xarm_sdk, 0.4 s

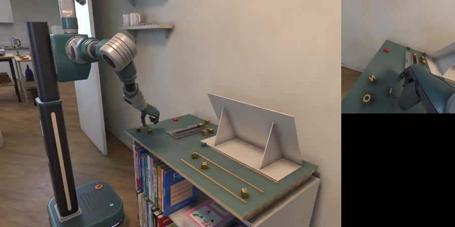R 326 -261 121, 6 29 -95, 98 -19 1, 27, tips 15 18 124, 15 76 125, 6 44 74, -10 40 66, -22 39 59. Base. Camera -264 -1264 569, 55 77 -32, 81 -59 -1
arm.set_servo_cartesian([326.4, -260.8, 120.6, 179.5, -17.3, 79.4])
arm.set_gripper_position(242)
arm.move_thumb(15.3, 17.5, 124.1)
arm.move_index(15.4, 76.0, 125.3)
arm.move_middle(6.3, 43.8, 74.2)
arm.move_ring(-9.9, 40.4, 65.8)
arm.move_little(-21.7, 39.3, 59.1)
base.move(0.0, 0.0, 0.0)

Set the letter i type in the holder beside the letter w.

arm.set_servo_cartesian([328.6, -253.3, 84.8, 179.5, -17.4, 81.6])
arm.set_gripper_position(244)
arm.move_thumb(15.1, 17.7, 124.1)
arm.move_middle(6.3, 43.9, 74.3)
arm.move_ring(-10.0, 40.2, 65.5)
arm.move_little(-21.4, 39.2, 58.5)
